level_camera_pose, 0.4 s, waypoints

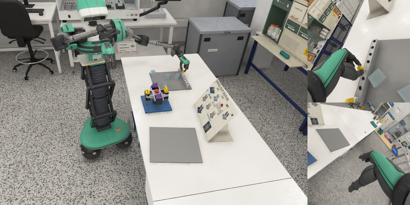R -238 791 1423, 0 100 0, 46 0 -89, 96, tips 15 -12 123, 21 106 124, 4 106 125, -13 107 122, -28 104 102. L 338 1147 1987, 1 100 1, -83 0 56, 3, tips 15 -33 124, 16 -58 125, 7 -44 72, -10 -40 64, -21 -40 58. Base. Camera 1245, 3 61 79, 100 -5 0
R440698606500600500546500411096t500500500i500500500m500500500r500500500l500500500 L584787747501600501417500556003t500500500i500500500m500500500r500500500l500500500 B500500500

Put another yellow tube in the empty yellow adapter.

L584781747501600501417500556000t501487497i502511496m500500496r500500496l501500497
